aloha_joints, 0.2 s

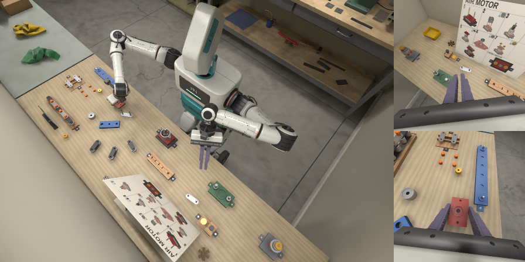R joints 118 64 -124 120 -102 102 145, 379 -427 33, -2 -52 -85, -100 4 0, 55. L joints 141 54 -106 129 -86 101 102, 411 287 223, 47 33 -82, 57 -82 0, 9. Torso joints 287. Base. Camera 700 456 1151, -38 -29 -88, -65 76 3
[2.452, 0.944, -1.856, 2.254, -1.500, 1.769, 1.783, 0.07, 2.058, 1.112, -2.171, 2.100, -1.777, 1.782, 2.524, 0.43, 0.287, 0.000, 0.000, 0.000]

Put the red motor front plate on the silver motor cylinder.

[2.452, 0.945, -1.856, 2.254, -1.500, 1.769, 1.783, 0.08, 2.129, 1.119, -2.112, 2.104, -1.714, 1.862, 2.469, 0.37, 0.287, 0.000, 0.000, 0.000]
